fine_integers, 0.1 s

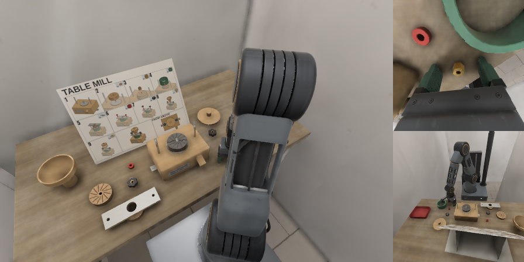R 286 -192 16, 0 0 -100, -64 -76 0, 76. Base. Camera 7 127 662, 56 -33 -76, -51 -86 0
28590,-19192,1597,29479,-10767,31,7650,0,0,0

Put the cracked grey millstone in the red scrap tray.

28591,-19190,1606,29481,-10764,23,8900,-2,1,1
